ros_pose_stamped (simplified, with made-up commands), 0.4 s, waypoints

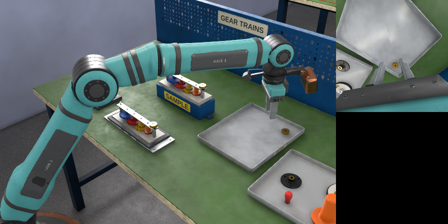R 627 -705 105, 3 -3 -100, 90 45 1, 40. Camera -459 -861 834, 74 37 -56, 42 -91 -5
pose: {position: {x: 0.6274, y: -0.7052, z: 0.1050}, orientation: {x: 0.527, y: 0.850, z: -0.004, w: 0.018}}
gripper: {position: 0.0404}

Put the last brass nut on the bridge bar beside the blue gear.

pose: {position: {x: 0.6540, y: -0.7601, z: 0.0678}, orientation: {x: 0.438, y: 0.899, z: -0.001, w: -0.002}}
